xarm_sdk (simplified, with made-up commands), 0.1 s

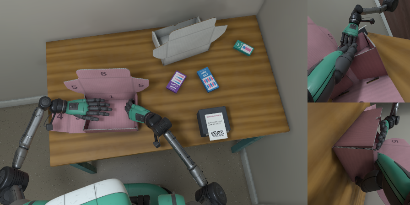R 529 -97 833, 70 -4 -71, 5 100 0, 11, tips 13 44 121, 21 70 124, 4 69 123, -13 68 121, -28 73 109. L 495 107 811, -14 -47 -87, -4 88 -47, 28, tips 50 -105 74, 27 -143 97, 5 -153 102, -18 -145 97, -40 -123 85. Base. Camera 127 -153 2111, 31 -1 -95, -5 -100 0
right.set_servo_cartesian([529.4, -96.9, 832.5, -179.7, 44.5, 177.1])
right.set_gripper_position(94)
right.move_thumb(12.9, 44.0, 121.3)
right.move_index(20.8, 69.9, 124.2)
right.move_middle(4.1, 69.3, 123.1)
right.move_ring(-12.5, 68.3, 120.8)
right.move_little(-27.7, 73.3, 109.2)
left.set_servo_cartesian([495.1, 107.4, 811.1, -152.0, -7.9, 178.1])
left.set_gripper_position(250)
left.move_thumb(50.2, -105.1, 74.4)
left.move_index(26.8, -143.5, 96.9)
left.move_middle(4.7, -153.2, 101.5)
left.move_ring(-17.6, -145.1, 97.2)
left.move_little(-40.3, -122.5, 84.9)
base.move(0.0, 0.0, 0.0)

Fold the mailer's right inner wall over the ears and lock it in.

right.set_servo_cartesian([529.7, -95.8, 822.8, -179.9, 45.0, 177.7])
right.set_gripper_position(0)
right.move_thumb(21.0, 74.0, 103.9)
right.move_index(20.0, 50.9, 118.0)
right.move_middle(4.2, 62.9, 121.1)
right.move_ring(-12.5, 66.0, 120.4)
right.move_little(-27.6, 73.1, 109.1)
left.set_servo_cartesian([496.0, 107.4, 809.9, -151.9, -8.2, 178.2])
left.set_gripper_position(251)
left.move_thumb(51.8, -105.1, 74.4)
left.move_index(26.8, -143.3, 97.1)
left.move_middle(4.8, -153.2, 101.5)
left.move_little(-40.3, -122.4, 85.4)
